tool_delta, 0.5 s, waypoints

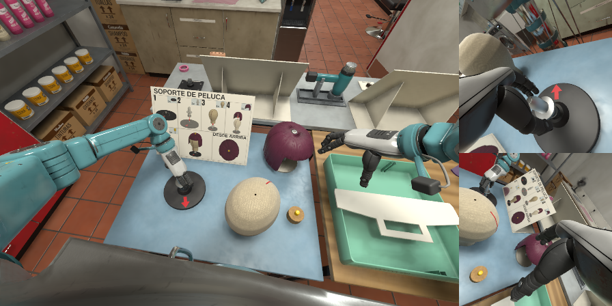R 276 385 244, 0 100 0, -57 0 82, 96, tips 15 -12 123, 21 106 124, 4 106 125. L -183 621 330, -1 100 0, -69 -1 73, 59, tips 15 -10 124, 21 -84 126, 4 -84 125. Base. Head 10 54. Camera 711, 0 81 59, 100 0 0

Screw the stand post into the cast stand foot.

R500500500t500500500 L500500513500499473499t500500500i500501499m500500500 B500500500
